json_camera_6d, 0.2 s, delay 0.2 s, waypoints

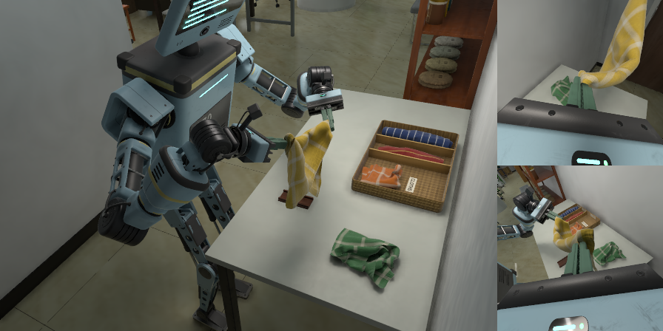R 77 -54 987, 75 -1 66, 59 47 -66, 2. L 248 -118 1239, 6 85 -52, -96 19 20, 2. Base. Camera 1825, -7 -80 -60
{"right": {"position": [0.077, -0.054, 0.987], "rotation": [0.302, -0.882, -0.361, 0.587, 0.470, -0.659], "gripper": 0.002}, "left": {"position": [0.248, -0.118, 1.239], "rotation": [-0.268, -0.486, -0.832, -0.961, 0.193, 0.197], "gripper": 0.002}, "base": [0.000, 0.000, 0.000]}

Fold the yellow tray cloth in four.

{"right": {"position": [0.084, -0.006, 1.028], "rotation": [0.261, -0.901, -0.348, 0.657, 0.430, -0.620], "gripper": 0.004}, "left": {"position": [0.248, -0.149, 1.226], "rotation": [-0.310, -0.358, -0.880, -0.949, 0.163, 0.268], "gripper": 0.000}, "base": [0.000, 0.000, 0.000]}
